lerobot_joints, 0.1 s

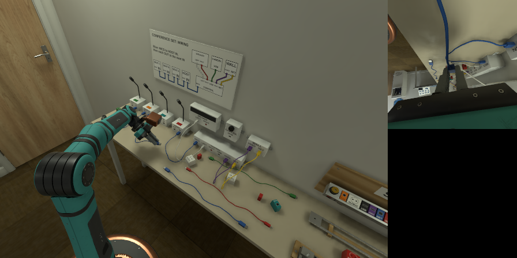R joints -49 7 106 -44 88 120, 567 339 94, 35 -65 -68, 87 49 -1, 15. Base. Camera 180 -367 880, 53 54 -65, 74 -67 5
{"j1.pos": -48.5, "j2.pos": 7.3, "j3.pos": 106.1, "j4.pos": -43.9, "j5.pos": 87.6, "j6.pos": 119.8, "grip.pos": 14, "forward.pos": 0.0, "left.pos": 0.0, "turn_left.pos": 0.0}

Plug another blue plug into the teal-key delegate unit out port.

{"j1.pos": -50.7, "j2.pos": 6.3, "j3.pos": 106.3, "j4.pos": -47.5, "j5.pos": 80.1, "j6.pos": 111.8, "grip.pos": 0, "forward.pos": 0.2, "left.pos": 0.1, "turn_left.pos": 0.0}
